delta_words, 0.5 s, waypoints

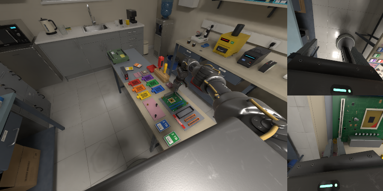R 305 662 616, 0 100 -1, -73 0 -68, 14. L -549 266 155, 0 100 0, 92 0 39, 110. Base. Camera 704, 0 77 64, 100 0 0

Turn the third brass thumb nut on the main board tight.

R away 1 tipaway 1 cw 64 close 5 L right 0 B500500500
